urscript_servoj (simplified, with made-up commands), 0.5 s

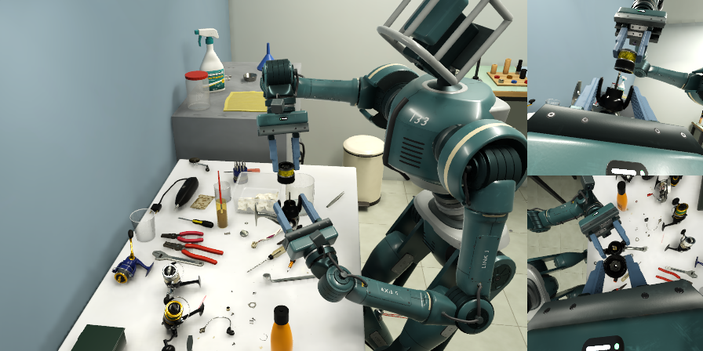R joints 93 20 -66 97 -81 89 -5, 426 31 1087, 3 42 -91, 100 -10 -1, 37. L joints 6 17 -9 107 -52 57 -78, 426 71 1009, 22 -87 45, -98 -21 8, 56. Torso joints 353. Base. Camera 691 967 1609, -19 -85 -49, -97 23 -2
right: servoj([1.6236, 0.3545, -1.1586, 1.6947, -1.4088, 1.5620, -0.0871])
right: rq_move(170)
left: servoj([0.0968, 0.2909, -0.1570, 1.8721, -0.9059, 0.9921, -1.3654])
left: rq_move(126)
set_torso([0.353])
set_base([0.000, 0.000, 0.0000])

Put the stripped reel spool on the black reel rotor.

right: servoj([1.6845, 0.1696, -1.2328, 1.5171, -1.4217, 1.6272, -0.0750])
right: rq_move(193)
left: rq_move(147)
set_base([0.000, 0.000, 0.0002])
